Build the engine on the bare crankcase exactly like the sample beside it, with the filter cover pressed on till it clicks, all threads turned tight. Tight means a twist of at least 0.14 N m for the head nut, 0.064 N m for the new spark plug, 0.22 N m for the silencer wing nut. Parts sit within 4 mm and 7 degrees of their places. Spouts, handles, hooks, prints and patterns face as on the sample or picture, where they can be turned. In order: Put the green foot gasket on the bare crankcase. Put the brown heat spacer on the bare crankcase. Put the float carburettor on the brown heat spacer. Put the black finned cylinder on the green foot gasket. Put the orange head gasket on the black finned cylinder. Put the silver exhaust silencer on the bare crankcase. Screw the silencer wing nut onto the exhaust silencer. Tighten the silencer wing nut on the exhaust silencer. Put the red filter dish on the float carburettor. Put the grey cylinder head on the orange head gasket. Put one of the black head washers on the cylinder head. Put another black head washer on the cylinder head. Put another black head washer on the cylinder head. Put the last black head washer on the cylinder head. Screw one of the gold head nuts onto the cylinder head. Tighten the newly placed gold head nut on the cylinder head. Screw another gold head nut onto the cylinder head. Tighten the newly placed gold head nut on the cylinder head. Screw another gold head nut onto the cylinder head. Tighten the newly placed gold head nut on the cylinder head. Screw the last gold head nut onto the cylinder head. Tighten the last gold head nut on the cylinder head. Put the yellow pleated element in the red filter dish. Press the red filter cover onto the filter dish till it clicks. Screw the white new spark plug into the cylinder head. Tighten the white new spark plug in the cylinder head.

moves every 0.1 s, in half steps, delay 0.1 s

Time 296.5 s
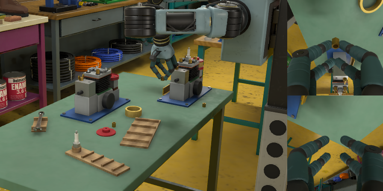C519 R512609765497596529401500490019t519482631i519517631m481517631r481483631e584552770 L524621672515596525413500550008t519513630i519488630m481494629r481506628e500557582

B498501431
B498501437
B498500444
B498500452
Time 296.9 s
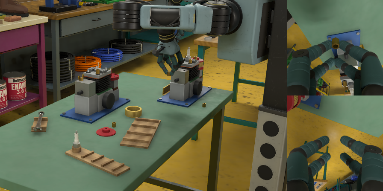C519 R538609781503596529400500510019t519482631i519517631m481517631r481483631e610552771 L531621688520596522425500566008t519513630i519488630m481494629r481506628e489557604

B499500460
B499500469
B499500478
B499500488
